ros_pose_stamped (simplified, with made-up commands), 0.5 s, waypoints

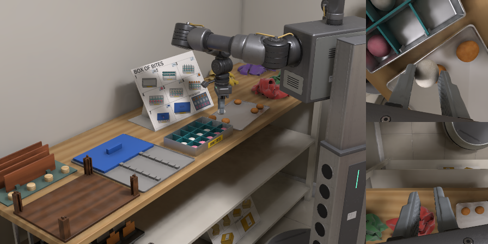R 381 -280 317, 1 0 -100, -62 78 0, 20. L 437 262 88, 0 0 -100, 94 -33 0, 31. Camera -1438 1388 991, 82 -41 -41, -45 -89 -1
right_pose: {position: {x: 0.3809, y: -0.2800, z: 0.3169}, orientation: {x: -0.330, y: 0.944, z: 0.001, w: 0.004}}
right_gripper: {position: 0.0199}
left_pose: {position: {x: 0.4375, y: 0.2615, z: 0.0882}, orientation: {x: 0.815, y: 0.579, z: 0.001, w: 0.002}}
left_gripper: {position: 0.0315}

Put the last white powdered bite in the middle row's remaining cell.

right_pose: {position: {x: 0.3811, y: -0.2795, z: 0.3172}, orientation: {x: -0.330, y: 0.944, z: 0.001, w: 0.004}}
left_pose: {position: {x: 0.4075, y: 0.3137, z: 0.0631}, orientation: {x: 0.817, y: 0.577, z: 0.000, w: -0.002}}
left_gripper: {position: 0.0301}
